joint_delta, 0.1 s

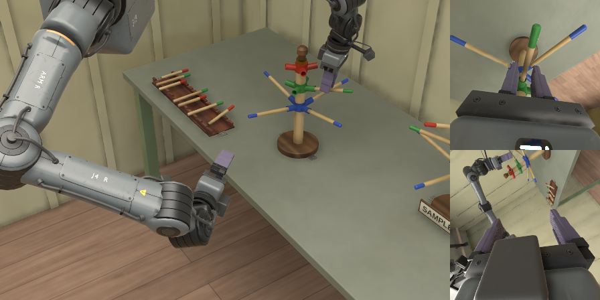R joints -35 72 6 105 -46 57 126, 309 -307 332, 11 98 -18, -33 -13 -93, 94. L joints 91 24 -120 69 -71 15 -64, 537 245 243, -16 6 -99, -34 -94 0, 27. Torso joints 540. Base. Camera 494 -1316 1156, -13 79 -59, 99 14 -3

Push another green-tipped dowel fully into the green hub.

L519501506506481510499500 B500500500
